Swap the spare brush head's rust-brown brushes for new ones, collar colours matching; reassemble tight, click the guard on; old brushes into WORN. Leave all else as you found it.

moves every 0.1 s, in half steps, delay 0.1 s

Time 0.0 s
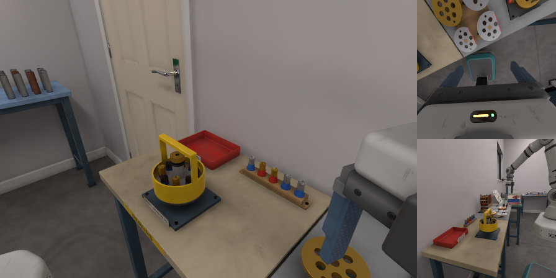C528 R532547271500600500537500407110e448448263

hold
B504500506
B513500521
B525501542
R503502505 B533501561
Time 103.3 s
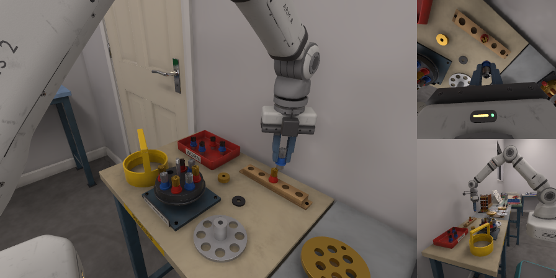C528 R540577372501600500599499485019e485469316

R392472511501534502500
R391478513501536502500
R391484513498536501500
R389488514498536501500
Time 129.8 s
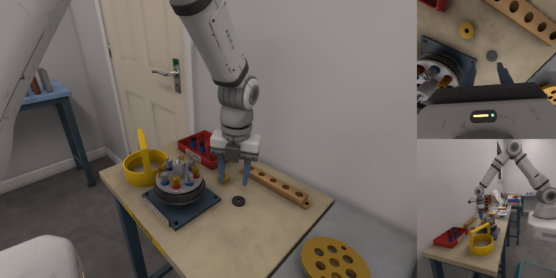C528 R515595369499600500596501472049e477467320

R507528499500502500500
R503510500
hold
hold
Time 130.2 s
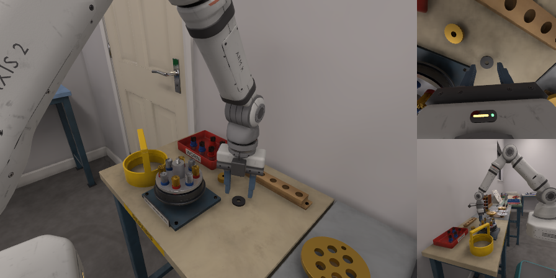C528 R518603369499600500596501471049e481472323

hold
R500516500
R500530500
R500536500
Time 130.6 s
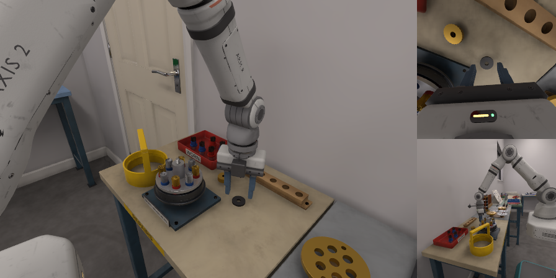C528 R518605369500600500596500471049e482472323

R500528500
R499516498
hold
hold
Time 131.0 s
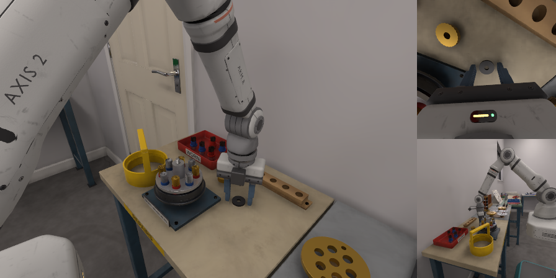C528 R518609369500600500596500471049e484475326

R500500500
hold
R500500500500500500483
hold
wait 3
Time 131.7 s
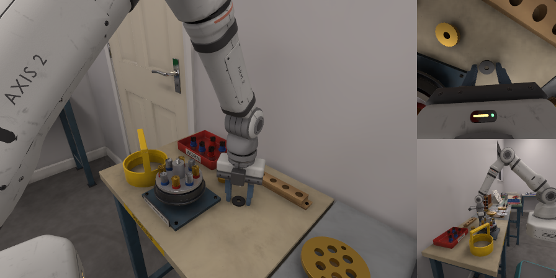C528 R518610369500600500596500471038e484475326

hold
R500490500
R500472500500500500496
R494444499
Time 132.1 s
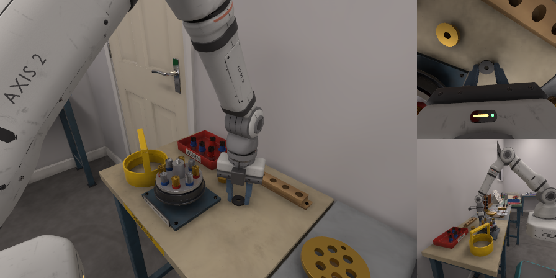C528 R518608369500600500596500471035e484475326

R484420500500498500500
R470408502500494500500
R456406503500492500500
R439412504500488500500
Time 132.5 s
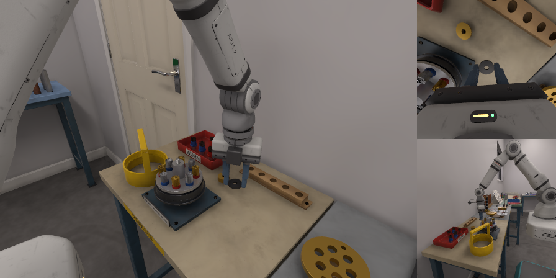C528 R514593369500600500596500473035e477467319

R424422506500482500500
R414434506500478500500
R408444509498476501500
R405458508498476501500
